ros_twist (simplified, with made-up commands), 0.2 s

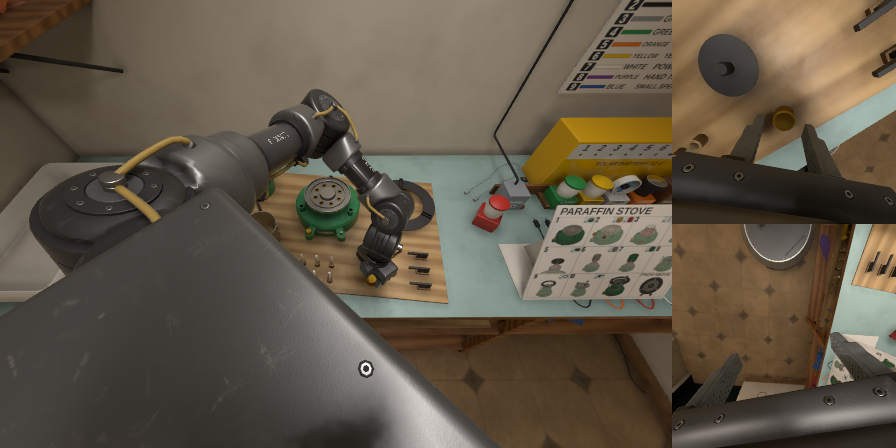R 375 -274 444, 0 0 -100, 48 88 0, 110. L 402 187 52, 0 0 -100, -17 -99 0, 47. Base. Head 43 56. Camera 102 50 779, 41 39 -83, 69 -73 0

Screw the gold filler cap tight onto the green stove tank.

right_twist: {linear: {x: 0.000, y: 0.000, z: 0.000}, angular: {x: 0.00, y: 0.00, z: 0.00}}
right_gripper: {position: 0.110}
left_twist: {linear: {x: 0.000, y: 0.001, z: -0.055}, angular: {x: 0.00, y: 0.00, z: 0.00}}
left_gripper: {position: 0.047}
cmd_vel: {linear: {x: 0.000, y: 0.000}, angular: {z: 0.00}}
head: {pan: 0.00, tilt: 0.00}
